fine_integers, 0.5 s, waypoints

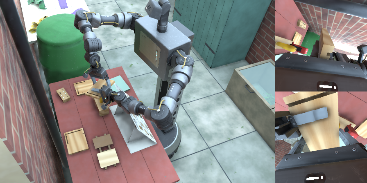R 479 -14 336, -11 24 -96, 41 -87 -26, 109. L 543 0 325, 41 -87 -26, 11 -24 97, 15. Base. Camera 962 1024 1576, -39 -53 -75, -83 56 4
47937,-1399,33622,-28106,-6280,884,10895,54295,-30,32462,18025,4038,3088,1482,0,0,0

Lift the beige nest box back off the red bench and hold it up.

47976,-1472,33740,-28107,-6277,878,11000,54258,-36,32461,18035,4030,3102,6,1,0,0
